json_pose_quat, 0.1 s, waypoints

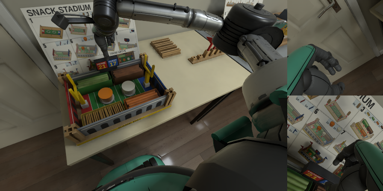R 557 -86 161, 3 0 -100, 100 -2 3, 23, tips 15 20 124, 15 73 125, 7 43 74, -10 40 66, -21 39 60. L 401 420 292, -2 -2 -100, -100 0 2, 22, tips 15 -28 124, 24 -65 126, 6 -65 126, -10 -40 66, -21 -39 59. Base. Head -26 48. Camera 133 -35 460, 48 -29 -82, -43 -90 7
{"right": {"position": [0.557, -0.086, 0.161], "rotation": [0.011, 0.714, 0.700, 0.008], "gripper": 0.023, "thumb": [0.015, 0.020, 0.124], "index": [0.015, 0.073, 0.125], "middle": [0.007, 0.043, 0.074], "ring": [-0.010, 0.040, 0.066], "little": [-0.021, 0.039, 0.060]}, "left": {"position": [0.401, 0.420, 0.292], "rotation": [0.013, 0.707, -0.707, -0.001], "gripper": 0.022, "thumb": [0.015, -0.028, 0.124], "index": [0.024, -0.065, 0.126], "middle": [0.006, -0.065, 0.126], "ring": [-0.010, -0.040, 0.066], "little": [-0.021, -0.039, 0.059]}, "base": [0.000, 0.000, 0.000], "head": [-0.454, 0.837]}

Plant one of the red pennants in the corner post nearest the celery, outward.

{"right": {"gripper": 0.022, "ring": [-0.010, 0.041, 0.066]}, "left": {"position": [0.401, 0.420, 0.291], "rotation": [0.014, 0.710, -0.704, -0.002], "middle": [0.006, -0.065, 0.125], "ring": [-0.011, -0.040, 0.066]}, "head": [-0.451, 0.837]}
